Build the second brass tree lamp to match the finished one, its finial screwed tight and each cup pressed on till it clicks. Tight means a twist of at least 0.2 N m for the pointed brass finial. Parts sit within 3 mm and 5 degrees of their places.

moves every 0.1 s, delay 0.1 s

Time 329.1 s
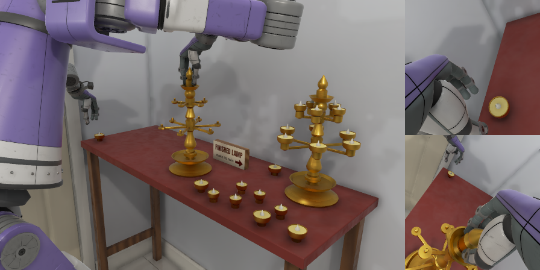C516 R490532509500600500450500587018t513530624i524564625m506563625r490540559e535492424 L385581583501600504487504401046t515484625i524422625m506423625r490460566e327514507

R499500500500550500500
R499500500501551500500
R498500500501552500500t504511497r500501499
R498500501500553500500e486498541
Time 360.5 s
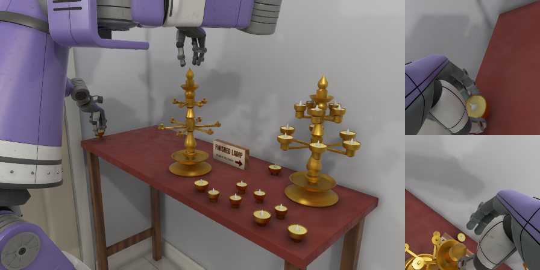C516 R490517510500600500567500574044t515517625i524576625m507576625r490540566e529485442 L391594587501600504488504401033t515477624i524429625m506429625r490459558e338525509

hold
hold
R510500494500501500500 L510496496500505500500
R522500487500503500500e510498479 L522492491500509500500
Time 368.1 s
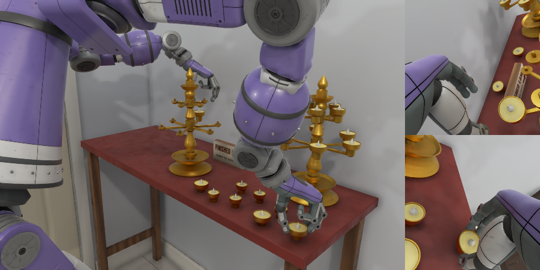C516 R551596408504600501599496513034t515522624i524570625m506571625r490540560e526487365 L500551542504600500400504504052t515487624i524420625m506419626r490460566e404513522

R500491500
hold
Rr500501499
hold
R500500501 L498500501
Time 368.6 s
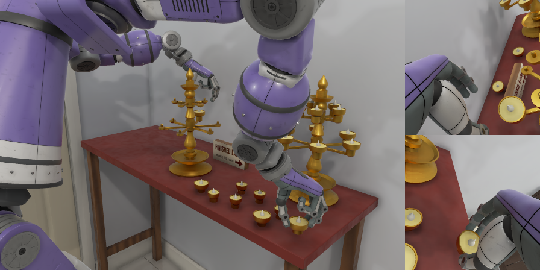C516 R551593408504600501599496513034t515522624i523570625m505571625r490542557e525485363 L500551542504600500400504504052t515487624i524420625m506419626r490460566e404513522

R498497504501498496500r500501499 L489500502500498500500
R495493507501497492500 L478501504500496500500e476503508
R491490511502495488500 L466503506500494501500
R489488514503494484500 L457505508500492501500
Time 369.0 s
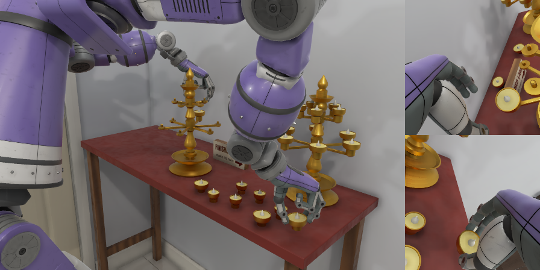C516 R550591410512599502598488516034t515522624i523570625m505571625r490543556e525485363 L494552543504600500400504500052t515487624i524420625m506419626r490460566e399514524

R489487516504493483500t502526493i499487497m500487496 L453509508500491501500
R488487517504493483500t502530491i499485496m500485495 L454513508499491501500
R487486519505492482500t503533489i498483496m500483494 L453518508499490501500
R487486520505492483500t503534488i498483495m500483493 L454520508500490501500
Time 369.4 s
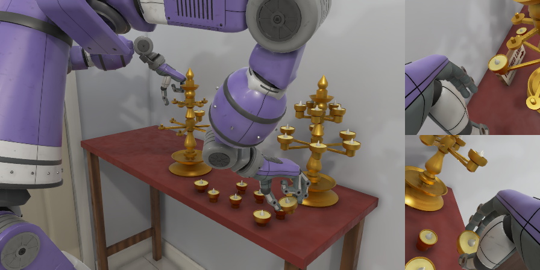C516 R546585418536593510589462524034t515522624i524570625m505570625r490543556e527489367 L474556546503600501401503486052t515487624i524420625m506419626r490460566e380517526

R487487521506492483500 L455521508500491501500
R487487522506491484500 L456522508499491501500
R485486524506490484500e501522513 L455523508499491501500e461499491
R484485528506489485500e500520511 L456523508500491501500
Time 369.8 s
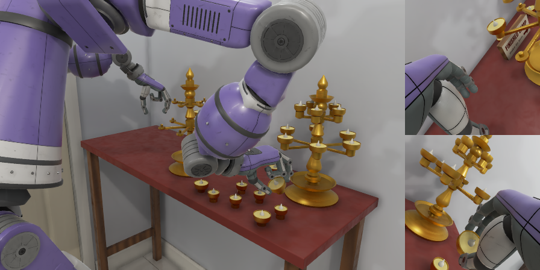C516 R541579428555580524574440531033t515522624i524570625m505570625r490543556e530497374 L454565550501600501404502472052t515487624i524420625m506419626r490460566e361520522

R481484534506487488500 L459520507500492501500
R480482540505485491500 L463517506499492501500
R479481542502485497500 L472512505499494501500
R479481543498484503500 L481509503500496501500
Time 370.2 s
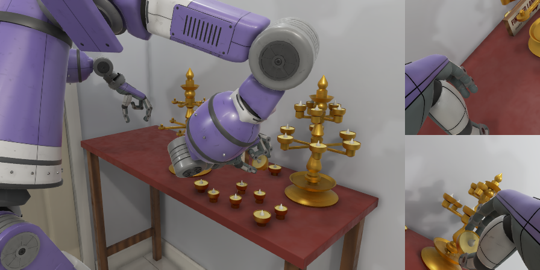C516 R533571444561568541556427539033t515522624i524570625m505570625r490543556e530504379 L437573553500600500408500460052t515487624i524420625m506419626r490460566e346519518

R482482542494485507500 L491504502
R484484538491487510500
R486485534489488512500
R488487529488490512500
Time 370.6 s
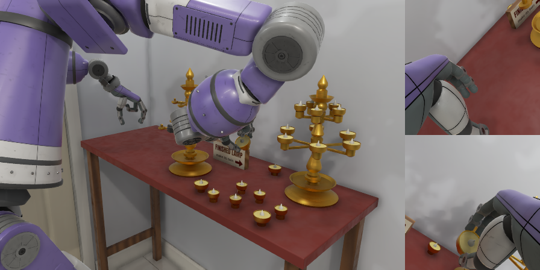C516 R524564461544578545554438557033t515522624i524570625m505570625r490543556e531500380 L433575553500600500409500458052t515487624i524420625m506419626r490460566e342518516

R489488527487491512500
R489488526486491511500
R490488524486492511500
R491489523485492511500
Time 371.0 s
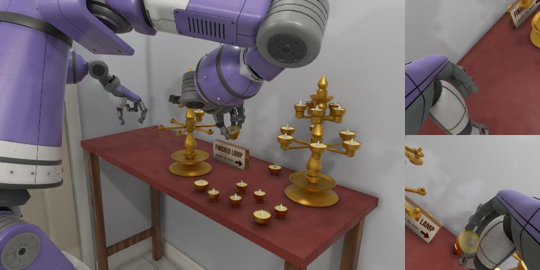C516 R519559472524592532554460574033t515522624i524570625m505570625r490543556e532495380 L433575553500600500409500458052t515487624i524420625m506419626r490460566e343518516

R491490522484492510500e508490521
R491491522485493510500
R491492521487494509500
R489495519489495508500
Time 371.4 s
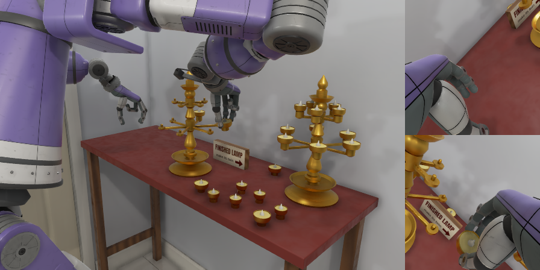C516 R514556481508599512549485586033t515522624i524570625m505570625r490543556e535491389 L433575553500600500409500458052t515487624i524420625m506419626r490460566e343518516

R485498521493497505500
R481502523
R483506520
R488508513
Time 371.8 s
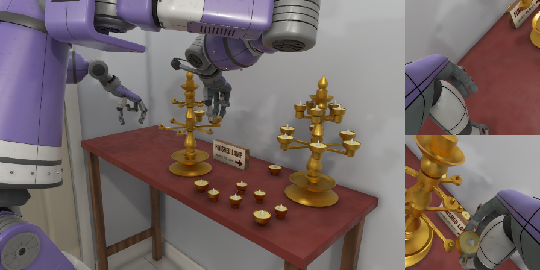C516 R507555490501600504546496589033t515522624i524570625m505570625r490543556e537492403 L433575553500600500409500458052t515487624i524420625m506419626r490460566e343518516

R494505506
hold
hold
R500501500
R500502500
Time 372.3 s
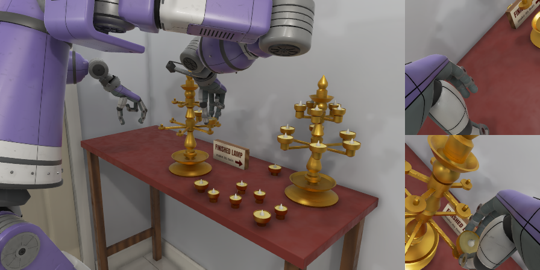C516 R505557493502600504547496588033t515522624i524570625m505570625r490543556e537494409 L433575553500600500409500458052t515487624i524420625m506419626r490460566e343518516

R500505500
R500508500
R500510500
R500510500
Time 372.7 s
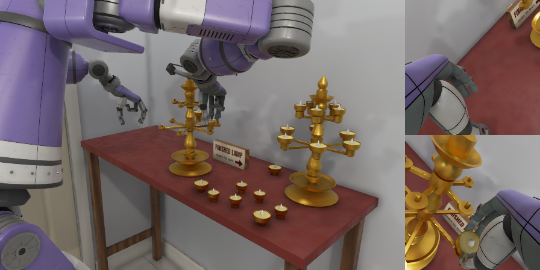C516 R505559493502600504546496588033t515522624i524569625m505570625r490543556e537495409 L433575553500600500409500458052t515487624i524420625m506419626r490460566e343518516

R500506500
L500501500
hold
hold
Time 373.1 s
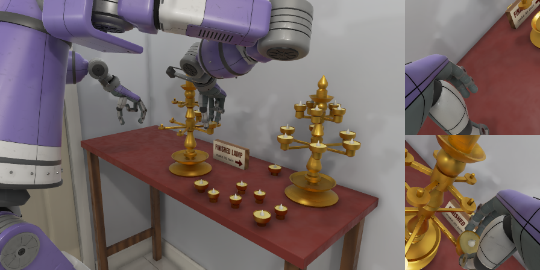C516 R505561493502600504546495588033t515521624i524569625m505570625r490543556e537496409 L433575553500600500409500458052t515487624i524420625m506419626r490460566e343518516

R500504500t503527492i498488497m501488496
R500502500t501509498i499496499m500496499e501496501
R500501500t500499500i500501500m500501500e501497501
R500499500t500499500i500501500
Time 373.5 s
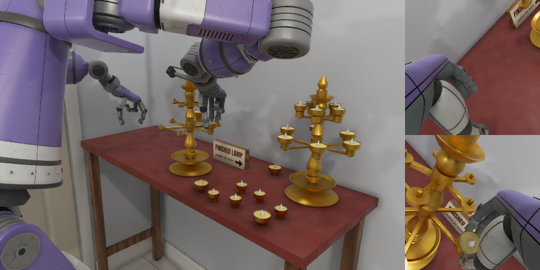C516 R505560493502600504546495588035t515520624i524570625m505570625r490543556e537495409 L433575553500600500409500458052t515487624i524420625m506419626r490460566e343519516

R501490499t500499500i500502500m500502500
R503480497t500498500i500502500m500502500
R514480486t500495500i500505500m500505500r500499502
R526487478500501500500t500493500i500508500m500507500r500499505
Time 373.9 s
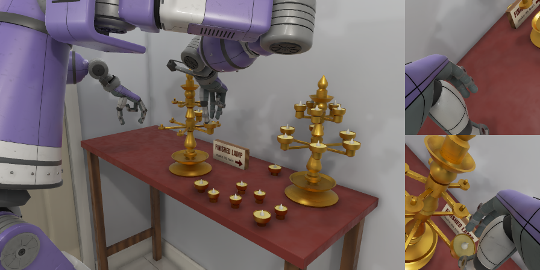C516 R506555492502600504546495589039t515518624i524572625m505573625r490543556e537493408 L433575553500600500409500458052t515487624i524420625m506419626r490460566e342519516

R534500485500507500500t500495500m501506500r500499505
R538511498500513500500t500498500m501504500r500499506
R539519508499517500500r500499505e501501508
R540521512500518500500r500499504e501503515
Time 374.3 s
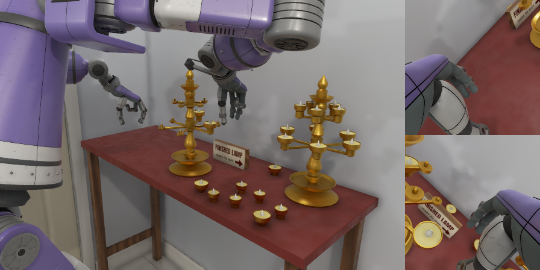C516 R524558488502600503561496579052t514513624i524580625m506580625r490541563e537491399 L433575553500600500409500458052t515487624i524420625m506419626r490460566e342519516

R540521512500518499500t501501500r500499503
R540523511500519499500
R540521512500518499500r500500501
R539522513500518499500
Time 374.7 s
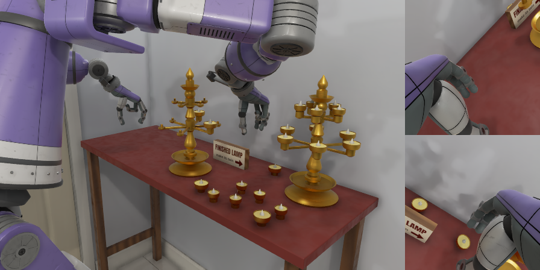C516 R539566492503600503578496563052t515513624i524580625m506580625r490540566e537494404 L433575553500600500409500458052t515487624i524420625m506419626r490460566e342519516

R536521512500517500500
R533519510500515500500
R525514508501512499500
R516508506501508499500
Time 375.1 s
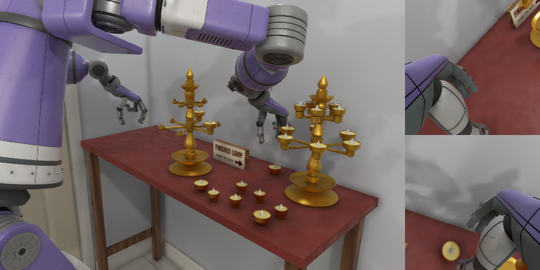C516 R554574497503600502590497543051t515513624i524580625m506580625r490540566e536498414 L433575553500600500409500458052t515487624i524420625m506419626r490460566e343519516

R508504503
hold
hold
hold
R501511500t500498500i499503500m500502500
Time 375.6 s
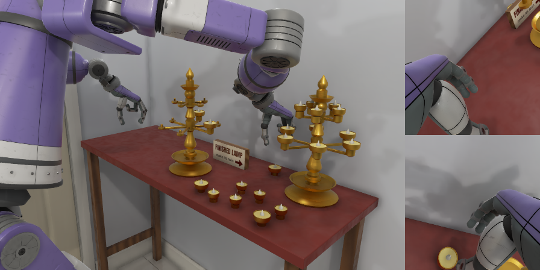C516 R557576498504600502592496538051t515513624i524580625m506580625r490540566e535500417 L433575553500600500409500458052t515487624i524420625m506419626r490460566e342519516

R501523500e497507508
R501531501
R502533501
R501533500
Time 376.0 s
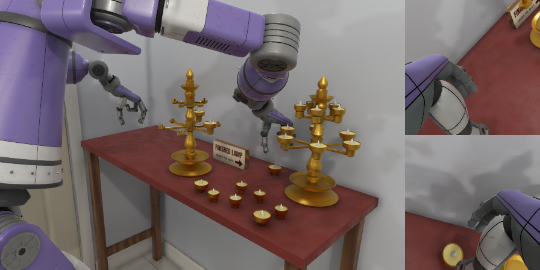C516 R557584498504600502592496538055t515512624i523582625m506582625r490540566e534503419 L433575553500600500409500458052t515487624i524420625m506419626r490460566e343518516

R500529500
R500521500
R500516500
R501508500
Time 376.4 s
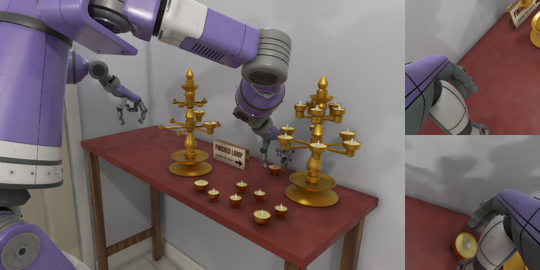C516 R558596498504600502592496539055t515512624i523582625m506582625r490540566e531510423 L433575553500600500409500458052t515487624i524420625m506419626r490460566e343518516

hold
hold
Rt500504500i500497500m500498500
Rt500506500i500495500m500495500
hold
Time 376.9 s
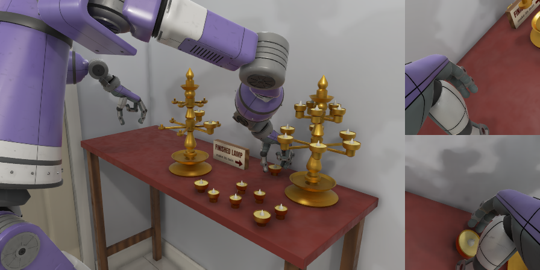C516 R558598498504600502592496538053t515513624i523581625m506581625r490540566e530511423 L433575553500600500409500458052t515487624i524420625m506419626r490460566e343518516

Rt500504500i500495500m500495500
Rt500504500i500496500m500495500
Ri500496500
Rt500503500i500496500m500496500
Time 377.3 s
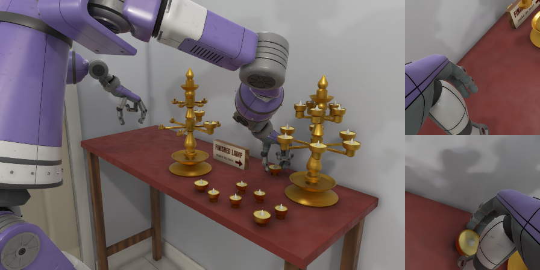C516 R558598498504600502592496538041t515519624i523575625m506574625r490540566e530511423 L433575553500600500409500458052t515487624i524420625m506419626r490460566e343518516

Rt500503500i500496500m500496500
Rt500499500i500496500m500495500
Rt500505499i500499500m500498499
Rt501519496i499493499m500493498r500500497
Rt503533490i499488497m500488495
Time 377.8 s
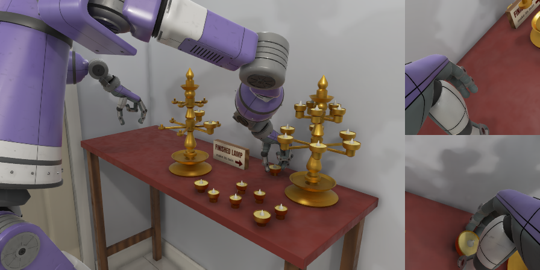C516 R558598498504600502592496538037t515519624i523572625m506571625r490540566e530511423 L433575553500600500409500458052t515487624i524420625m506419626r490460566e343518516

Rt503535488i498484496m499484494r500500497
Rt503534488i498482495m499482493r500500497
Rr500500497
R500496500r500500497
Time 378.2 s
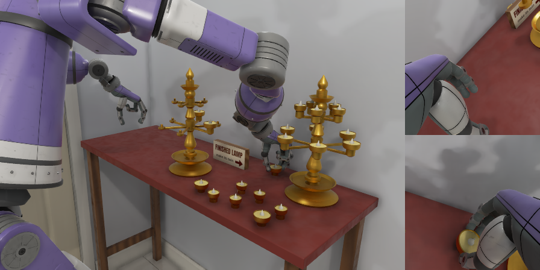C516 R558598498504600502592496538033t515523624i523572625m505571625r490540562e530511423 L433575553500600500409500458052t515487624i524420625m506419626r490460566e343518516

R500493500r500500497
R500489500
R500487500r500501497
R500491500e503492500
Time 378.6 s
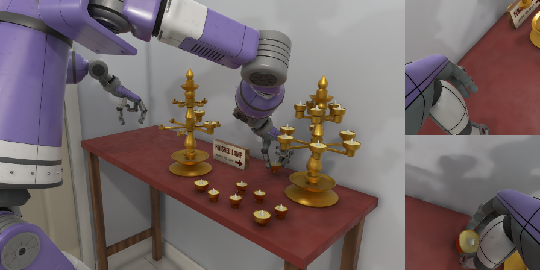C516 R558595498504600502592496539033t515523624i523572625m505571625r490540559e531510422 L433575553500600500409500458052t515487624i524420625m506419626r490460566e343518516

R500496500e502494502
Rr500501499e500499501
hold
hold
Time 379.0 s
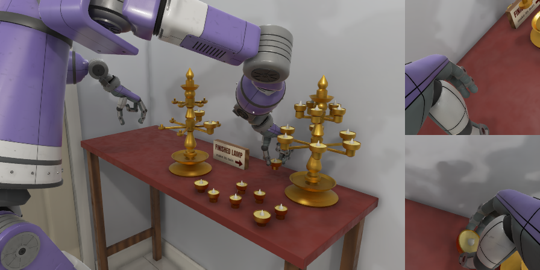C516 R558593498504600502592496538033t515523624i523572625m505571625r490542556e532508422 L433575553500600500409500458052t515487624i524420625m506419626r490460566e343518516

R494494503500496500500r500501499
R488485506500492500500
R484477509500487500500
R480471511500484500500
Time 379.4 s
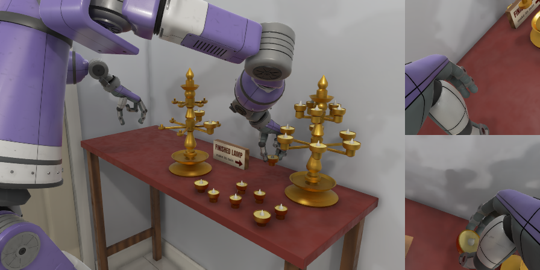C516 R554589500504600502589495546033t515523624i523572625m505571625r490543556e532506421 L433575553500600500409500458052t515487624i524420625m506419626r490460566e343518516

R477468512500482500500
R477467512500481500500
R477467513500481500500e505481496
R477467513500481501500
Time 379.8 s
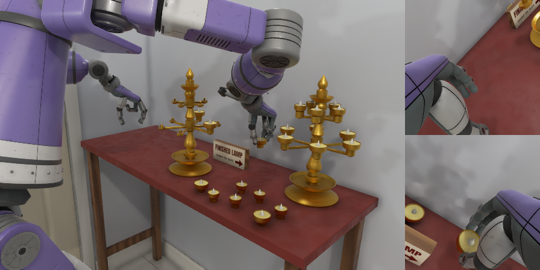C516 R545575505504600504573495568033t515523624i523572625m505571625r490543555e535500417 L433575553500600500409500458052t515487624i524420625m506419626r490460566e343518516

R476467513500481501500
R475468513500481500500
R472472514499481500500
R471477515499482501500
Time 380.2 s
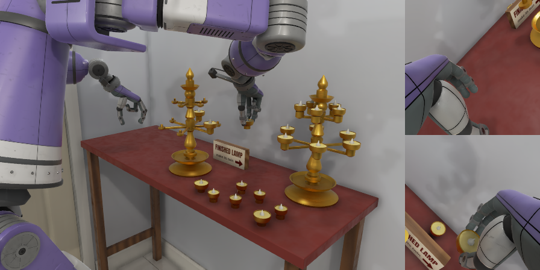C516 R534562511503600504551495586033t515523624i523572625m505571625r490543555e536493416 L433575553500600500409500458052t515487624i524420625m506419626r490460566e343518516

R471482513500484501500e500489509
R472487509500487500500
R470494503500492500500
R469500499
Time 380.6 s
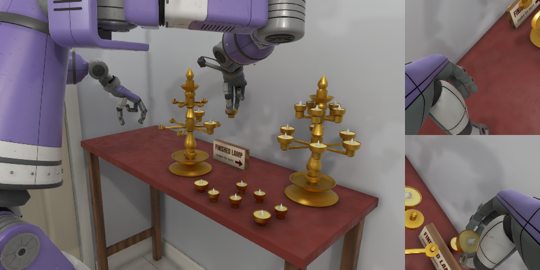C516 R521555515502600504531496595033t515523624i523572625m505571625r490543555e536489420 L433575553500600500409500458052t515487624i524420625m506419626r490460566e342519516

R476506497
R485507497
R492506498
hold
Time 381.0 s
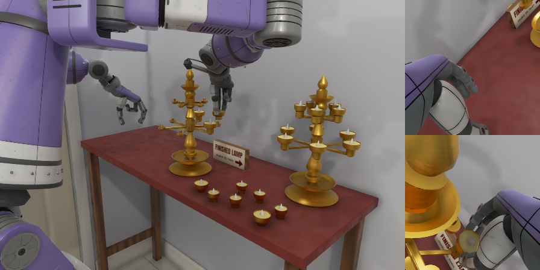C516 R512557514501600504530496595033t515523624i523572625m505571625r490543555e536491422 L433575553500600500409500458052t515487624i524420625m506419626r490460566e342519516

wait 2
R500501500
R501503500
R500506500
R500508500t502533488i498482495m500483494
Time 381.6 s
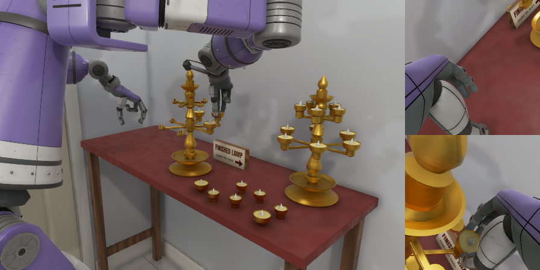C516 R512558514501600504530496595033t515523624i523572625m505571625r490543555e535492422 L433575553500600500409500458052t515487624i524420625m506419626r490460566e342519516

R500510500
R500509500
R500506499
hold
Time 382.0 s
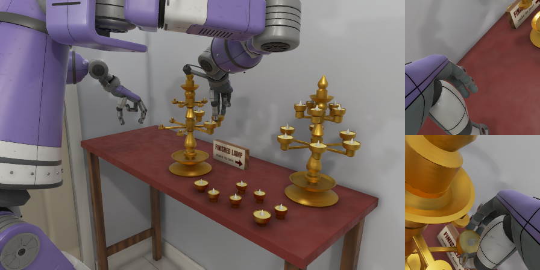C516 R512561514501600505530495595033t515523624i523571625m505571625r490543555e535493423 L433575553500600500409500458052t515487624i524420625m506419626r490460566e342519516

hold
R500504499t501518496i499491498m500491498
R500502500t500501500i500500501m500499500
R500501500t500499500i500501500m500501500
R500499499t500499500i500502500m500502500
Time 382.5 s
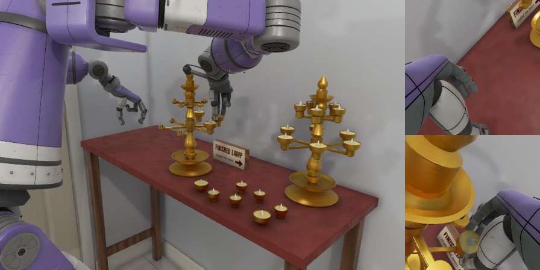C516 R512560514501600504530495595036t514521624i524572626m505572625r490543555e535493423 L433575553500600500409500458052t515487624i524420625m506419626r490460566e342519516

R501490499t500499500m500502500e501491498
R505480501t500498500i500502500m500502500
R519479505t500492500i500508500m500507500r500499504
R532486507500499500500t500493500i500506500m501506500r500499505
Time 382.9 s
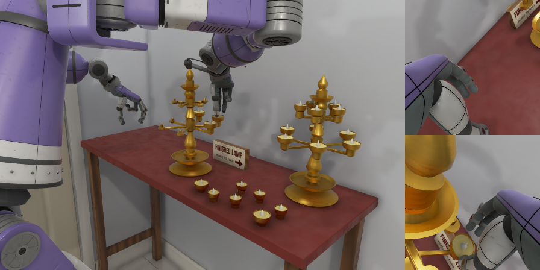C516 R514555515501600504530496595040t515519624i524575625m505574625r490543555e536490422 L433575553500600500409500458052t515487624i524420625m506419626r490460566e343518516

R531499509500493498500r500499505
R523511510499487495500r500499506
R515519509499484494500r500499505
R512521509499484493500r500499504
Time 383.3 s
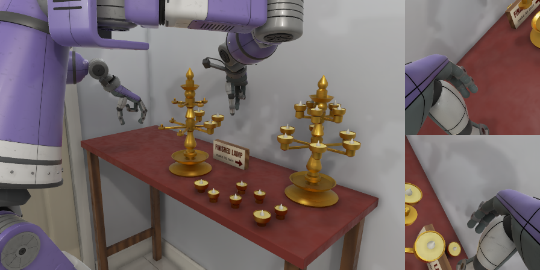C516 R526556519505600503517496598052t514513624i524580625m506580625r490541563e536488422 L433575553500600500409500458052t515487624i524420625m506419626r490460566e343518516

R511523509500483493500r500499502
R511523508500483493500e497503513
R512523508500483493500r500500501
R511521508501483494500
